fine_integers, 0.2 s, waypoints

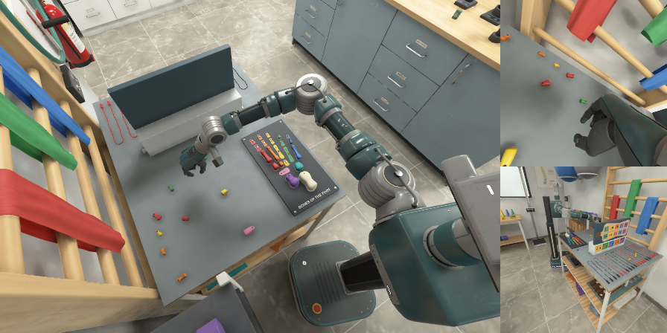R 566 -440 879, 0 1 -100, 99 15 0, 11, tips 15 28 124, 15 65 125, 7 43 74, -10 40 66, -21 39 60. Base. Camera 426 18 1692, -7 -48 -88, -98 18 -2
56594,-43970,87948,-20468,-23782,-66,1123,1473,2805,12425,1528,6518,12537,660,4339,7391,-990,4025,6597,-2102,3929,5958,0,0,0

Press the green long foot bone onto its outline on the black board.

56334,-44057,88053,-20480,-23780,-111,1098,1462,2879,12431,1515,6555,12541,657,4343,7311,-1001,4017,6506,-2168,3911,5894,-196,-34,-35
